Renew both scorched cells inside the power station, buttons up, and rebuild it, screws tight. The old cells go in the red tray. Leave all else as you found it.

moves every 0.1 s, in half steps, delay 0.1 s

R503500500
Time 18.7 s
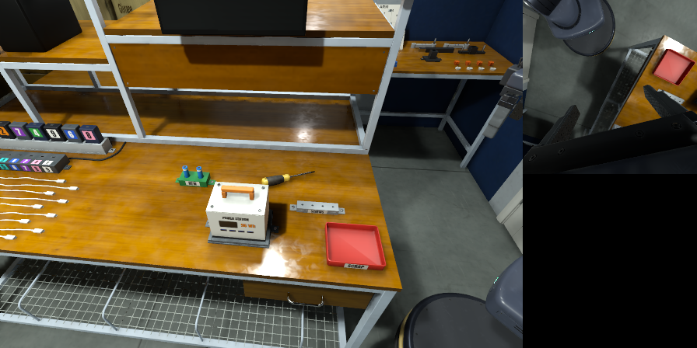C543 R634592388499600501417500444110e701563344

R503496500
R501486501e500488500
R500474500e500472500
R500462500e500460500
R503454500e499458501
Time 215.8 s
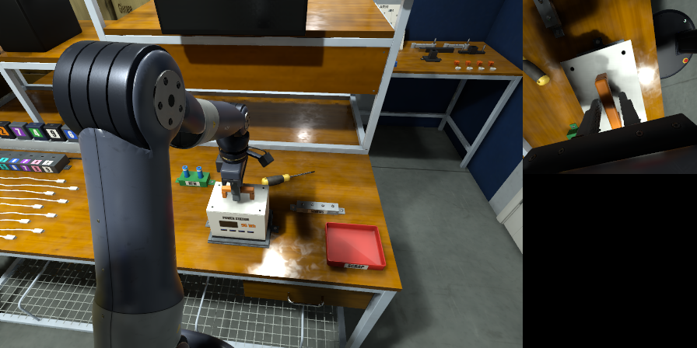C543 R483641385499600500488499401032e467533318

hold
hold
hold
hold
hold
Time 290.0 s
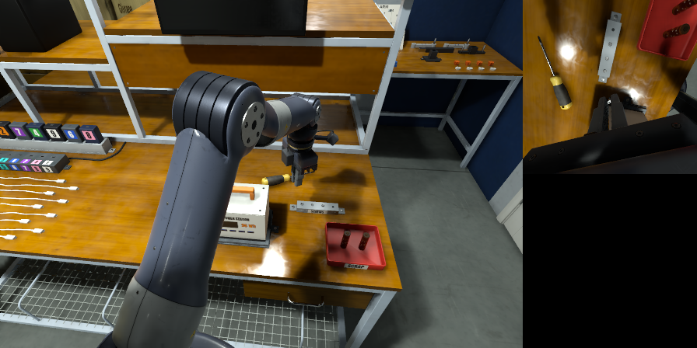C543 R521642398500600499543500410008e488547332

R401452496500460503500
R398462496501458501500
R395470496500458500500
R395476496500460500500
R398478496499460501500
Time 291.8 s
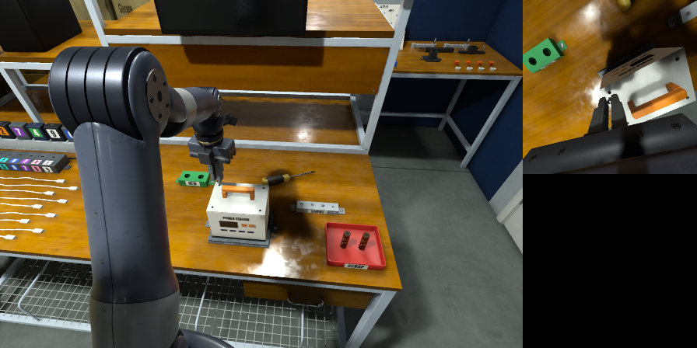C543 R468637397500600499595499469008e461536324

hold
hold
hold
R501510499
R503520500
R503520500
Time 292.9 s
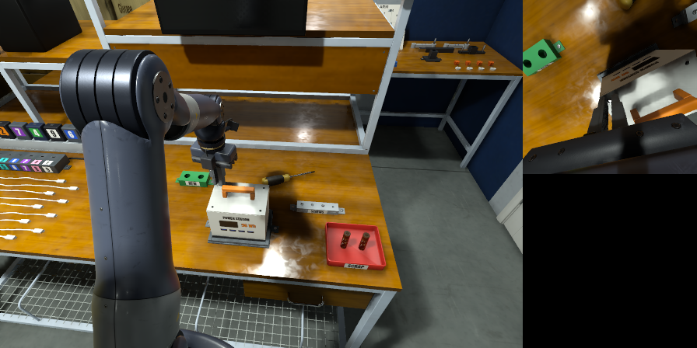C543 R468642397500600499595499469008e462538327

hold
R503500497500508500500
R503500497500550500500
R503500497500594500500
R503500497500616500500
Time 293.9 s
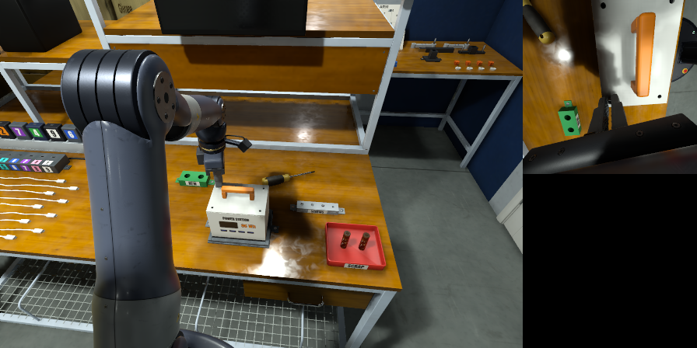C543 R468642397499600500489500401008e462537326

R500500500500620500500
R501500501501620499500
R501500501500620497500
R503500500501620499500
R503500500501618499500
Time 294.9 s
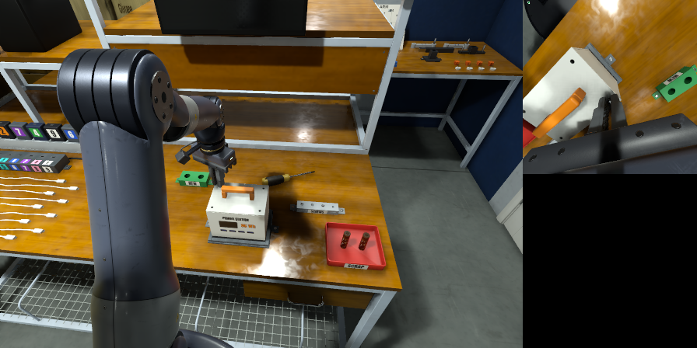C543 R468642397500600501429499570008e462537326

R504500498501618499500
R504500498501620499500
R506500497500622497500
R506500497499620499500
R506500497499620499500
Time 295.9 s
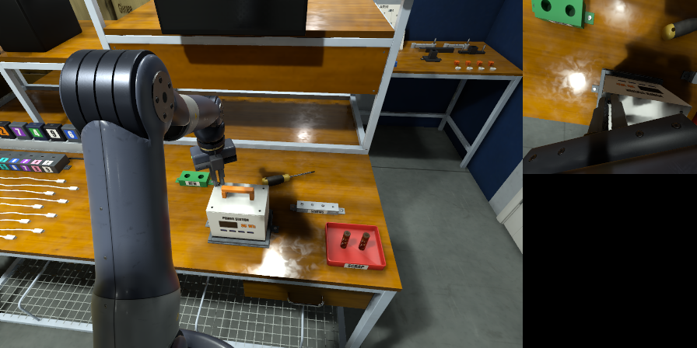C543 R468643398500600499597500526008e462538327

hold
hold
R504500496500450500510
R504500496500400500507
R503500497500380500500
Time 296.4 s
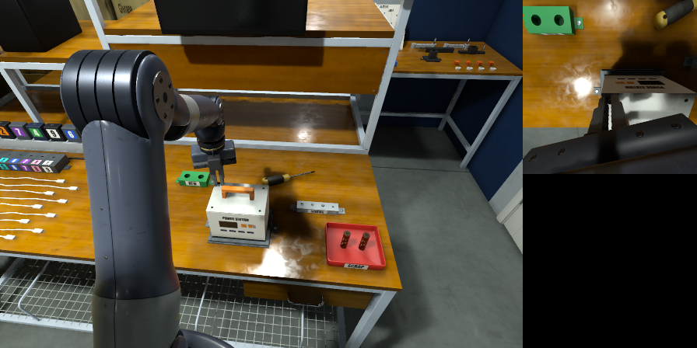C543 R468643397500600499593500538014e462538327

R501498499500380500500
R501498499500378500500
R501498499500378503500
R501498499500378503500
R501498499500382500500
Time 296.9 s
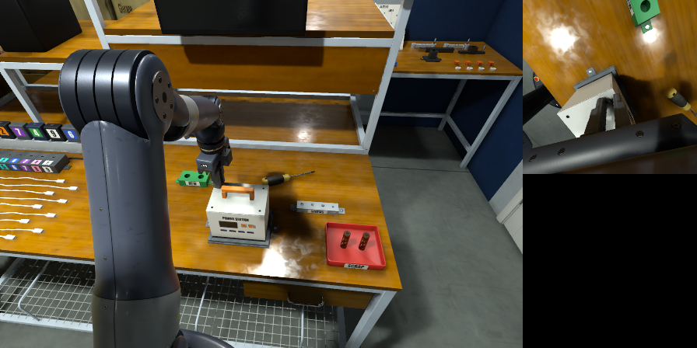C543 R468643397501600500505500600015e462537326

R500498497500382500500
R499498499501378501500
R501500499500378503500
R501500499499382501500
R501498499500382500500
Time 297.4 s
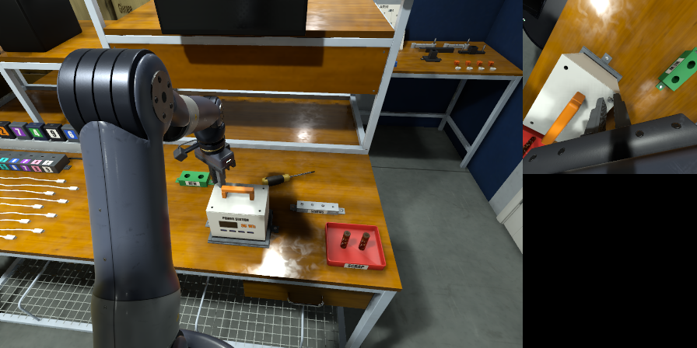C543 R468643397500600501413500549015e462537326

R500498497501380501500
R500498497501378501500
R501500499500378500500
R501500499500380500500
R500500497499378501500
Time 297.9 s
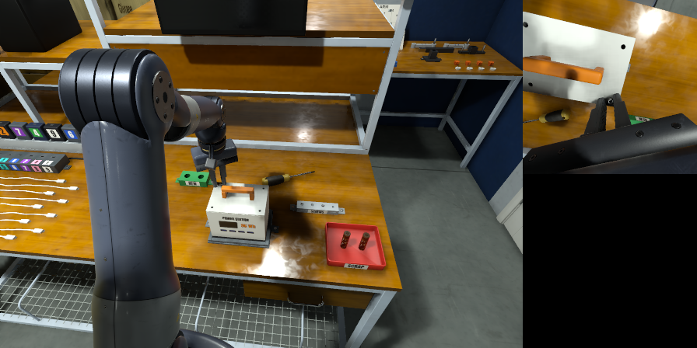C543 R468643397499600501418500443015e462537326

R500498497500380500500
R501498499501380501500
R501498499501380501500
R501498499500380500500
R500498497500378500500
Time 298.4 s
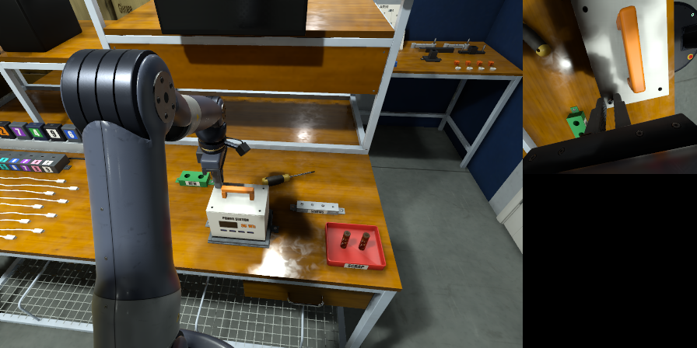C543 R468643397499600500516500401015e462537327

R500500497499380501500
R501500499499382501500
R501498499501388501500
R500498497501430501500
hold
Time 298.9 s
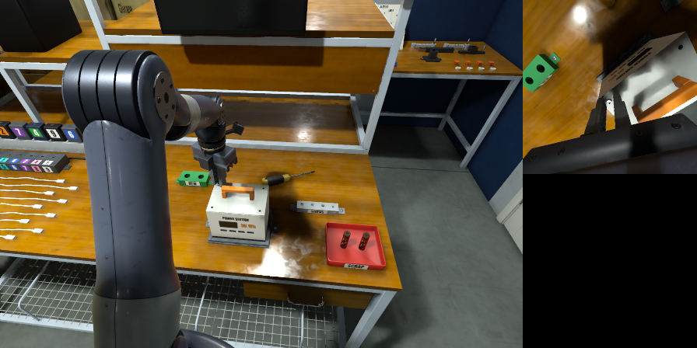C543 R468642397500600499594500465015e462538327

R501500499
hold
R501498499500500500485
hold
hold
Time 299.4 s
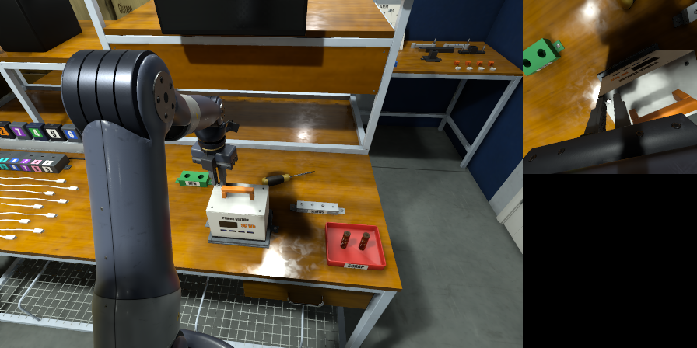C543 R468642397500600499595500470008e462538327

hold
R503500497500508500500
R503500497500550500500
R503500497499596499500
R503500497499618499500
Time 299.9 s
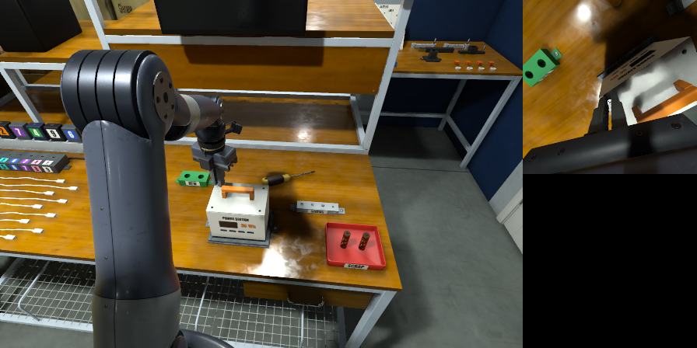C543 R468642397499600499585500447008e462538327

R503500497500620497500
R503500497500620497500
R503500497500620497500
R503500497500620500500
R501500499500618500500
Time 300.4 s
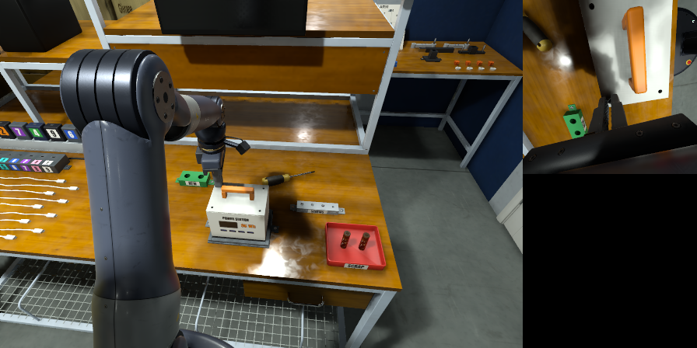C543 R468643397499600500489500401008e462537327

R501500499499620499500
R503500500499620499500
R503500500500620497500
R503500500501622499500
R504500498501620499500
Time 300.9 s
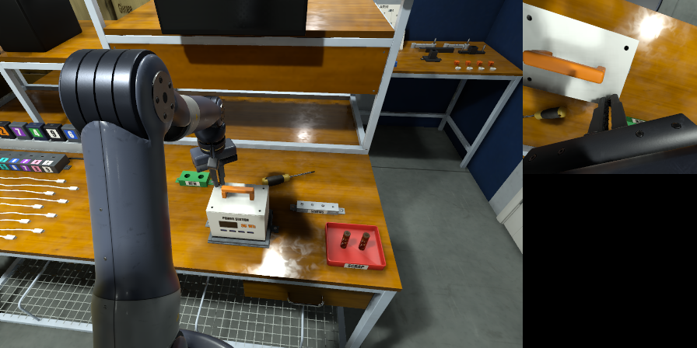C543 R468643397500600501403500477008e462537326

R504500498500620500500
R504500498499618499500
R504500498500620497500
R504500498500618497500
R504500498501620499500
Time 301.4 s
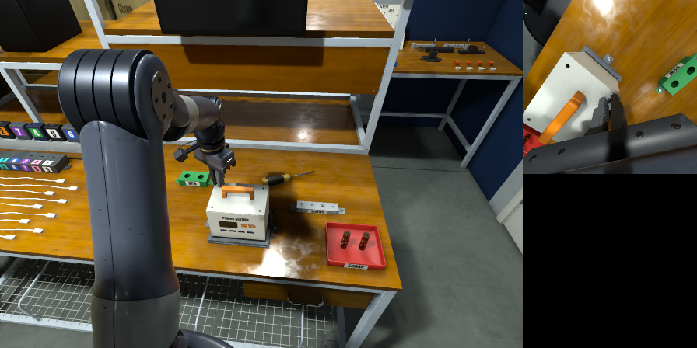C543 R468643397500600501429500570008e462537326

R504500498501620499500
R504500498500618497500
R504500498499620499500
R504500498501620499500
R504500498501620499500
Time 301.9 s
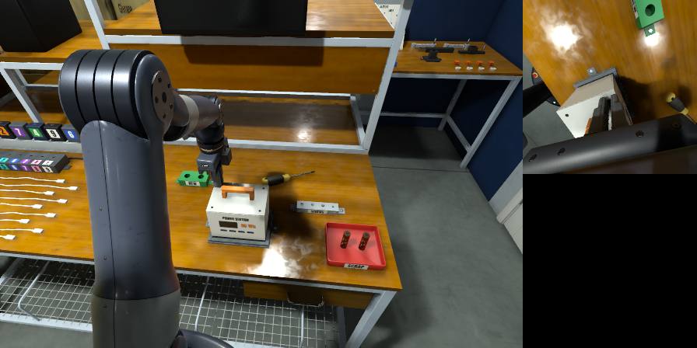C543 R468643397501600500543500590008e462537327

R504500498500620497500
R504500498499620499500
R504500498499612499500
R503500497501572499500
R503498497501526499500
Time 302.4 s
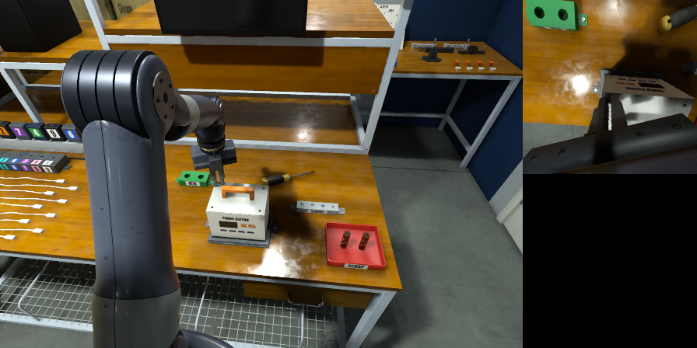C543 R468643397500600499598500519008e462538327

hold
hold
R504498498500450500510
R504498498500400500507
R504500498500378500500
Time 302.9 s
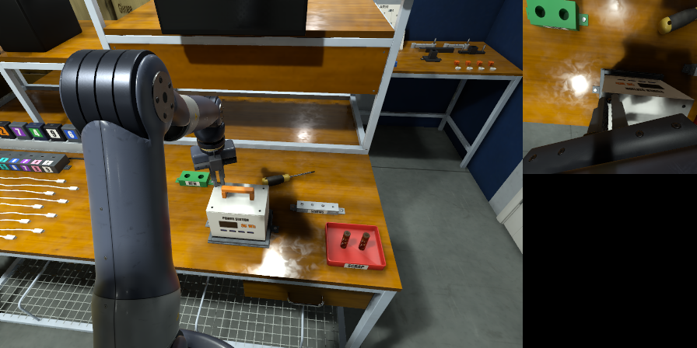C543 R468643397501600500588500547015e462538327

R500500497500378500500
R500498497499382501500
R501498499499380501500
R501498499501378501500
R501500499501378501500
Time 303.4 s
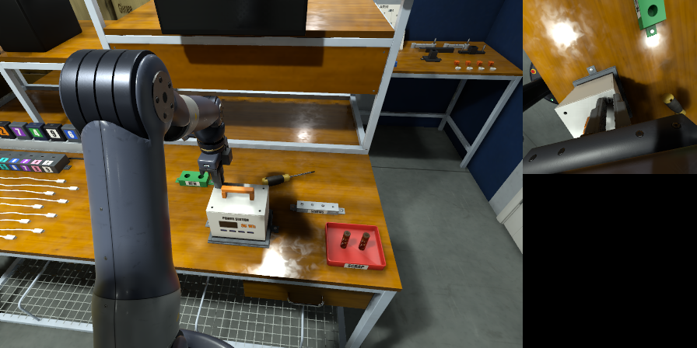C543 R468643397501600500494500600015e462537326

R501498499499382501500
R501498499499380501500
R500498500501380501500
R500500497501378501500
R500500497500382500500
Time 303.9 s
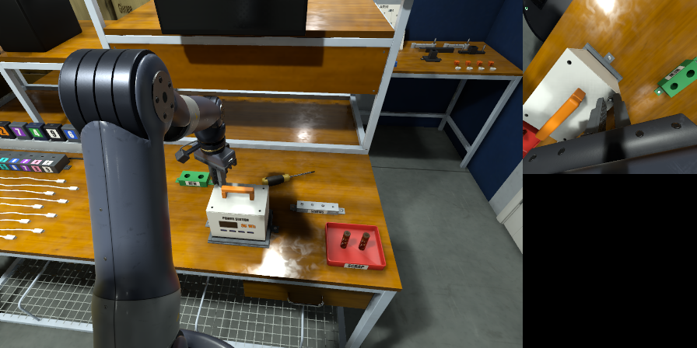C543 R468643398500600501413500549015e462537326

R500498497499380501500
R500498497499380501500
R501498499501382501500
R501500499501380501500
R501500499500378500500
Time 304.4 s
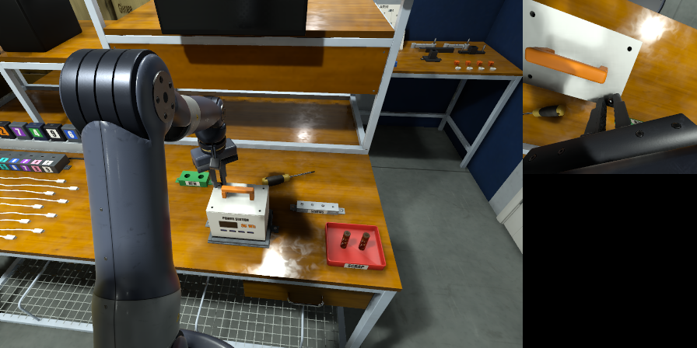C543 R468643397499600501424500435015e462537326

R501498499500378500500
R499498499500380500500
R500498497500380503500
R501500499500382503500
R501500499500382500500
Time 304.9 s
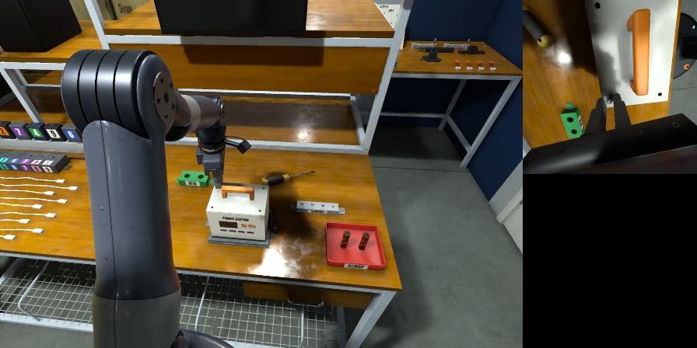C543 R468643397499600499516500401015e462538327

R500498497500378500500
R500498497501380501500
R503498497501388501500
R503500497500430500500
R501500499500474500500
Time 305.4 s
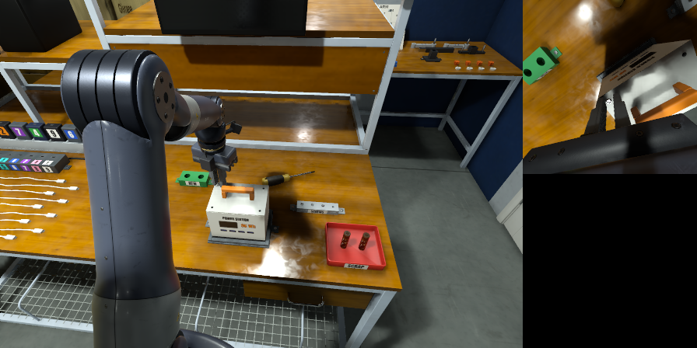C543 R468643397500600499594500465015e462538327

hold
hold
R500498497500500500485
hold
hold
hold
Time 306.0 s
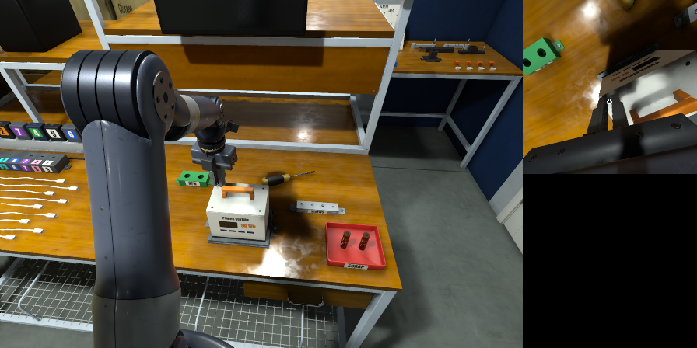C543 R468643397500600499595500470008e462538327

R504498498500510500500
R504498498500550500500
R504498498500594500500
R503498497500618497500
R503498497500624497500
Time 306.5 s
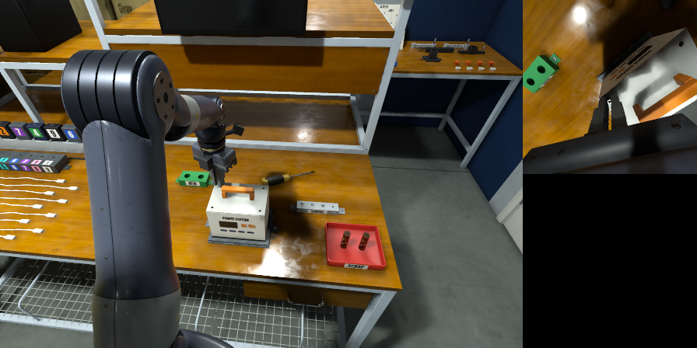C543 R468643397499600499572500431007e462538327

R504498498499624499500
R504498498500620500500
R503498500500622497500
R503498500500622497500
R503498500499620499500
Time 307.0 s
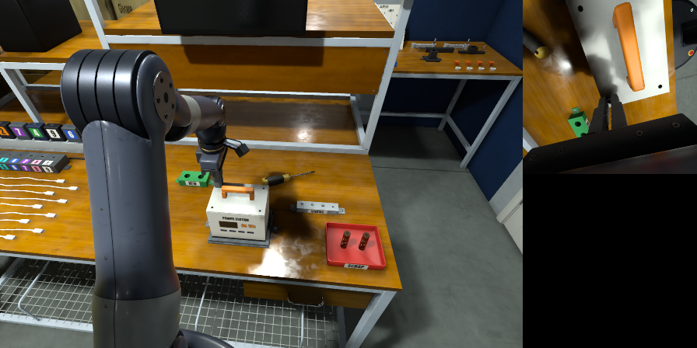C543 R468643397499600500467500406007e462537327

R504498498500620500500
R504498498501620499500
R504498498500620497500
R504498498500618497500
R504498498500620497500
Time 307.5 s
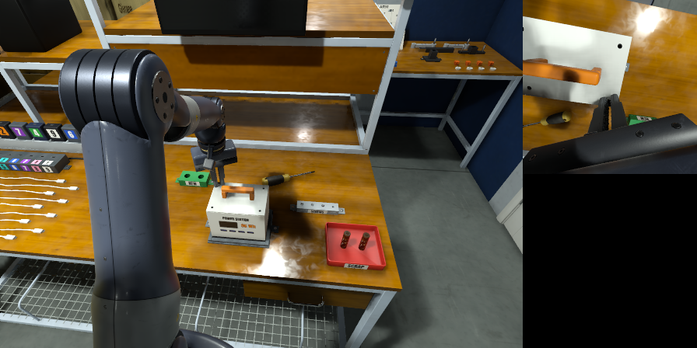C543 R468643397499600501403499477007e462537326

R504498498501620499500
R504498498501620499500
R504498498501622499500
R504498498499620499500
R504498498499618499500
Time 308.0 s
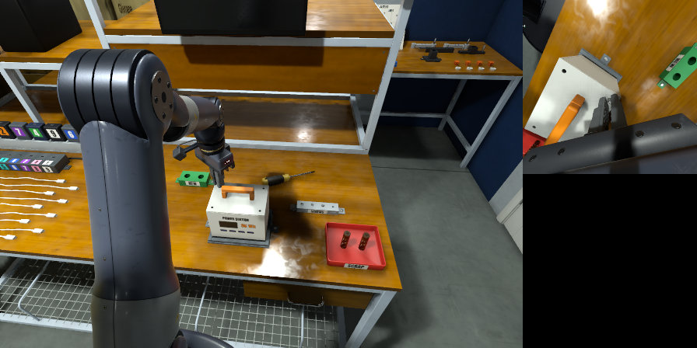C543 R468643397500600501438500578007e462537326

R504498498500622497500
R504498498501622499500
R504498498501622499500
R504498498500622497500
R504498498500618497500
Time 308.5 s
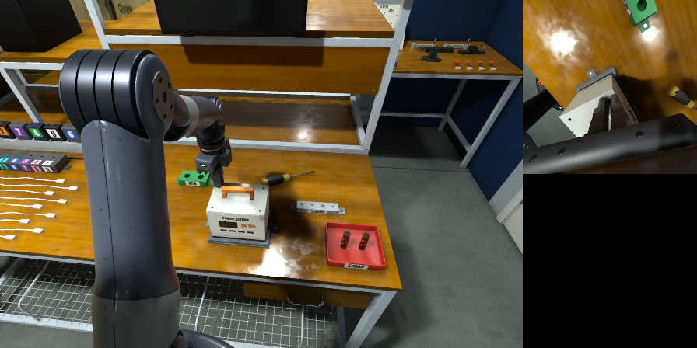C543 R468643397500600500553500585007e462538327

R504498498500620497500
R504498498500614497500
R504498498501570499500
hold
R504498498500504500500
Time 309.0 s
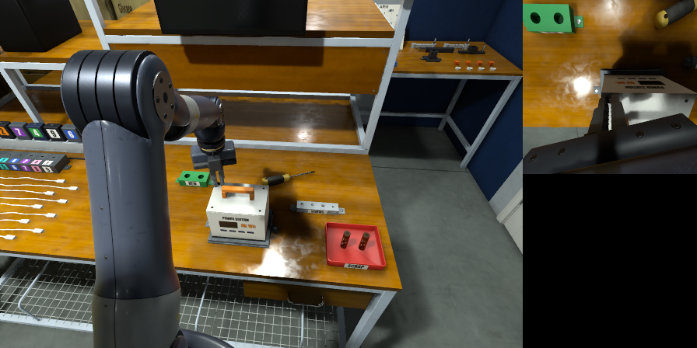C543 R468643397500600499599500515007e462538327

hold
hold
R504498498501450499510
R504498498501400499508
R503500497500382500500
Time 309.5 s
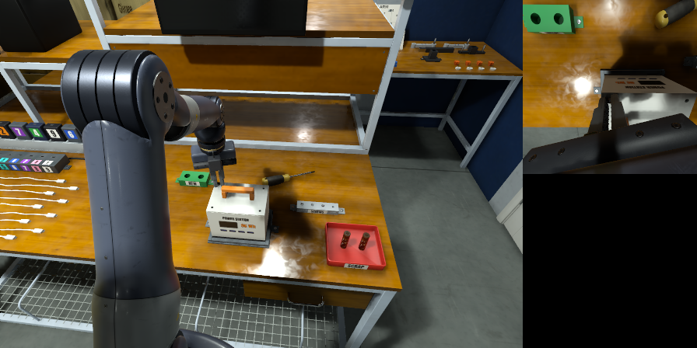C543 R468643397500600499596500528010e462538327

R501500499499382501500
R501498499500382503500
R501498499501378501500
R501498499501380501500
R500498500500380500500
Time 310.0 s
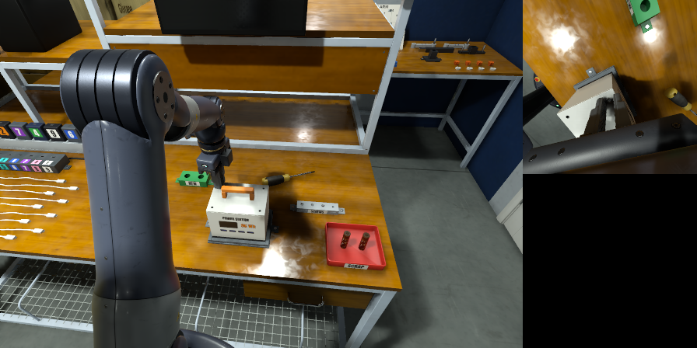C543 R468643397501600500505500600015e462537326

R500500500500382500500
R500500497500380500500
R500498497499380501500
R501498499500380503500
R501500499500380503500
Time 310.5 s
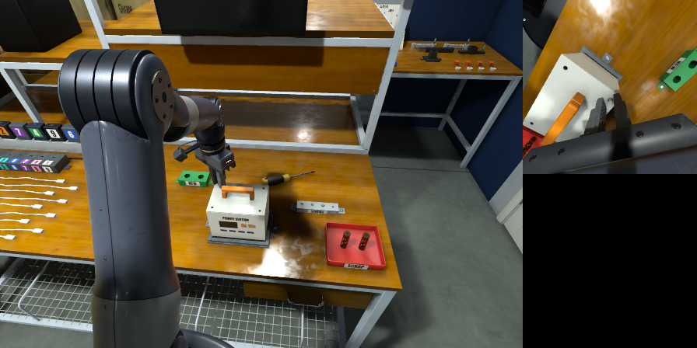C543 R468643397500600501412500548015e462537326

R500498497500382500500
R500498497500380500500
R500498497501378501500
R501500499500380503500
R501498499500378500500
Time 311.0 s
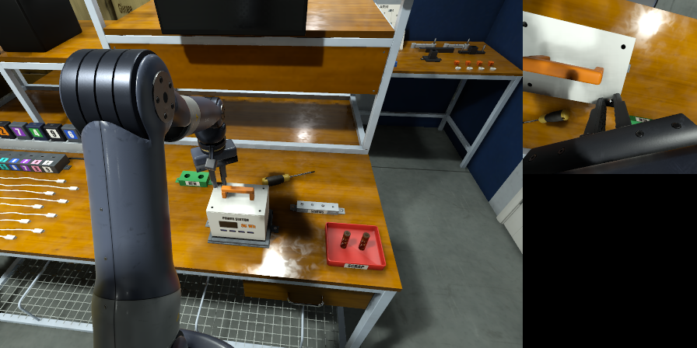C543 R468643397499600501418500442015e462537326

R501498499500382500500
R500498497500382500500
R500500497501380501500
R500500497500380503500
R501498499500382500500
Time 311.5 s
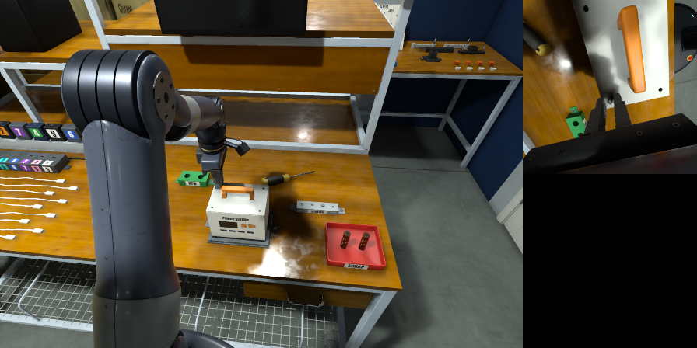C543 R468643397499600500516500401015e462538327

R501498499500382500500
R501498499501380501500
R501500499500386503500
R500500497500432500500
R500500497500474500500
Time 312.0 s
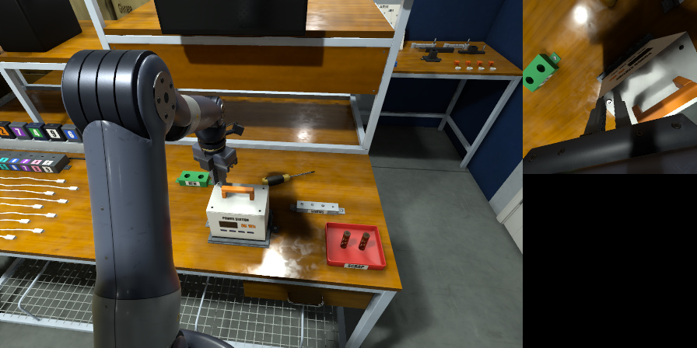C543 R468643397500600499591500459015e462538327

R501498499
hold
R501498499500500500484
hold
hold
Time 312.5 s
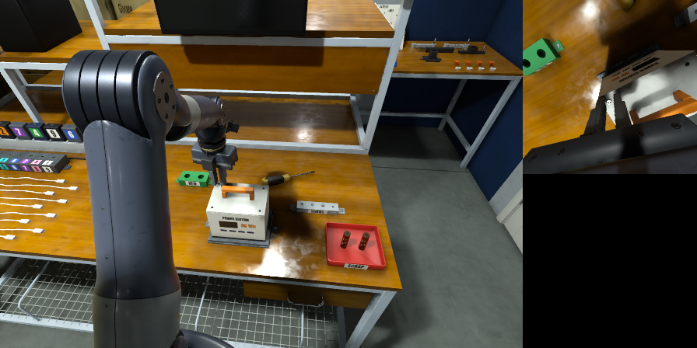C543 R468643397500600499595500470011e462538327

hold
R503500497500510500500
R503500497500550500500
R503500497500594500500
R503500497500616497500
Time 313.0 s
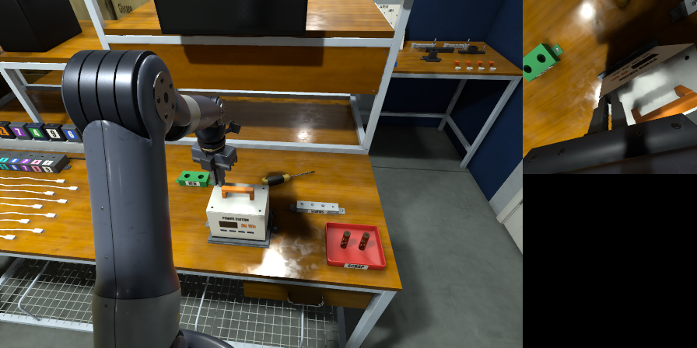C543 R468643397499600499585500447008e462538327

R503500497500620497500
R503500497499622499500
R501500499499618499500
R501500499499618499500
R501500499501620499500
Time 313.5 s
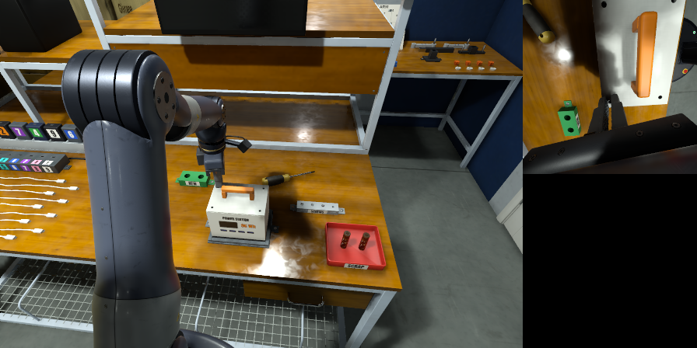C543 R468643397499600499489499401008e462538327

R501500499501620499500
R501500499500620500500
R503500500499620499500
R503500500499622499500
R503500500501618499500
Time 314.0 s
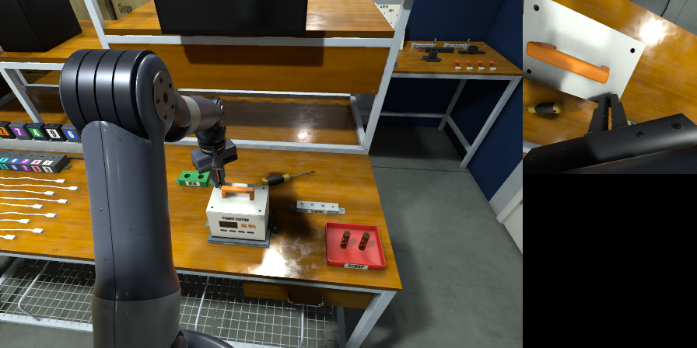C543 R468643397499600500406499467008e462537327

R503500500501618499500
R503500500500618497500
R503500500500620497500
R504500498501622499500
R506500500501620499500
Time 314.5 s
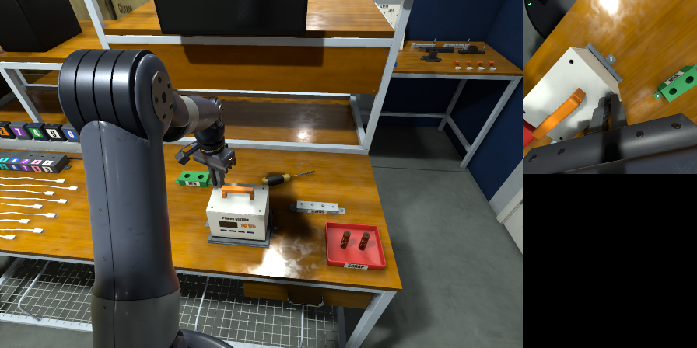C543 R468643397500600500421500562008e462537326

R506500500501620499500
R504500498500622497500
R504500498500620497500
R506500497500620500500
R506500497500622500500
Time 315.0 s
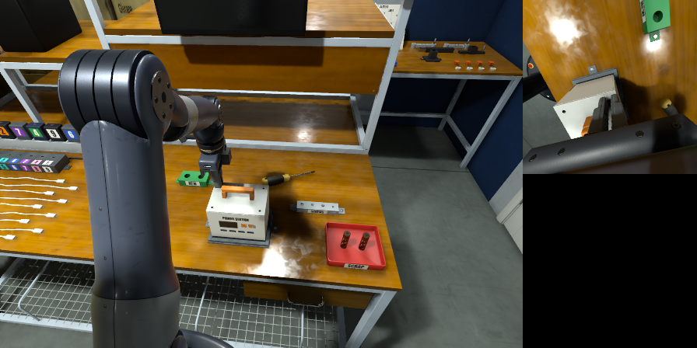C543 R468643397501600500521500598008e462537327

R506498497500620497500
R506498497498620496500
R506500497499614499500
R504498498500570500500
hold
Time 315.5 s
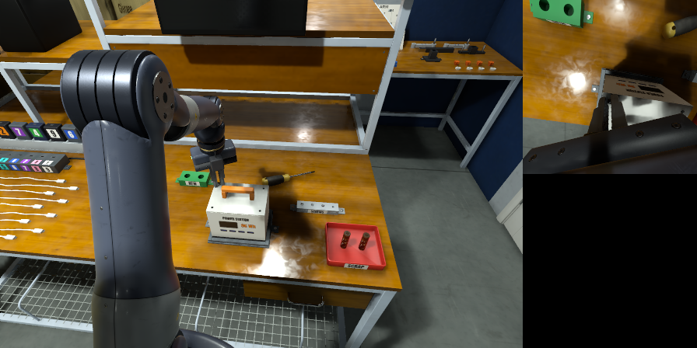C543 R468643397500600499598500519008e462538327

R503498497500504497500
hold
hold
R506498497500450500510
R506498497500400500507
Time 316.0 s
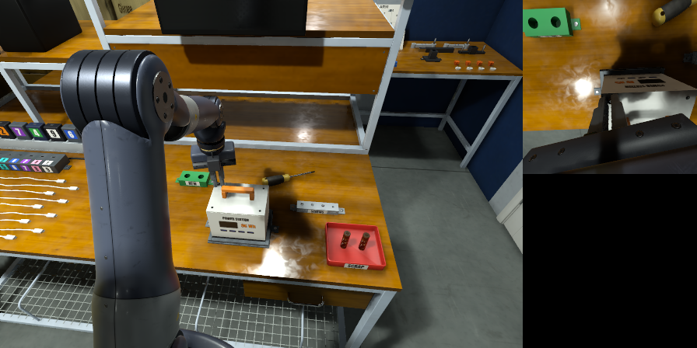C543 R468643397501600499598500517008e462538327

R501500499499378501500
R499500499499378501500
R501498499501380501500
R501498499501382501500
R501498499500378503500
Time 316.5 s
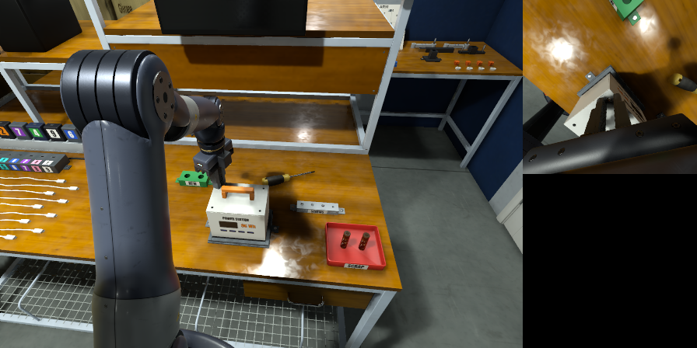C543 R468643397501600500528499596015e462537327

R501500499499382501500
R501500499500382500500
R499498499501380501500
R500498497501382501500
R501498499500380500500
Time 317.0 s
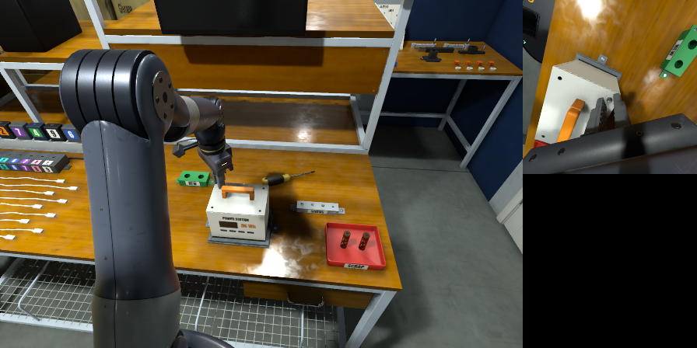C543 R468643398500600501425499567015e462537326

R501498499499382501500
R500500497499380501500
R500500497501380501500
R499498499501380501500
R501498499500380500500
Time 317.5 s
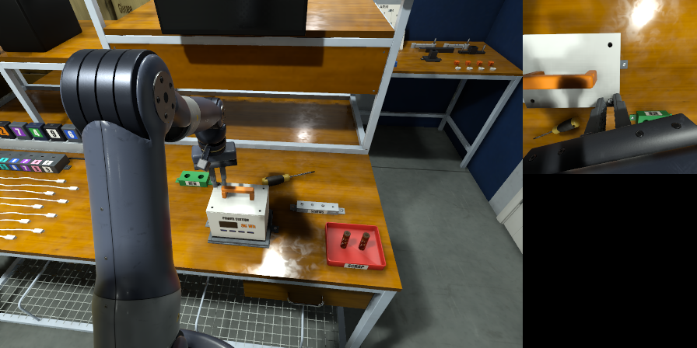C543 R468643397499600501404500473015e462537326

R501500499500378500500
R500498497500378500500
R500498497500380500500
R501498499500382503500
R501500499500382503500
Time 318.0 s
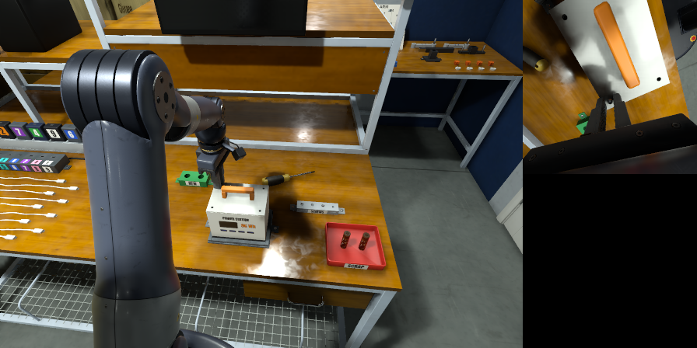C543 R468643397499600500494500400015e462538327

R501500499500380500500
R500498497500380500500
R500498497501382501500
R503500497501390501500
R501500499500430500500
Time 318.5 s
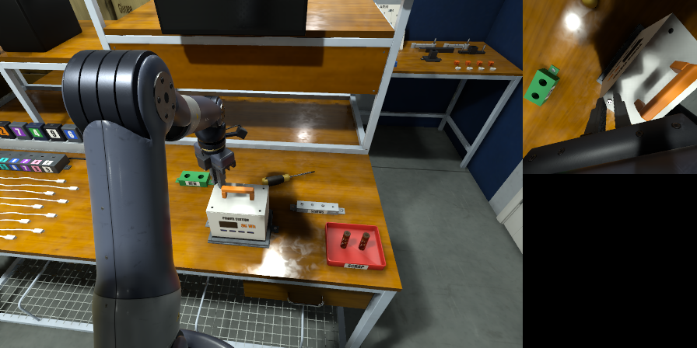C543 R468643397500600499586500450015e462538327

R501498499500474500500
hold
hold
R501500499500500500485
hold
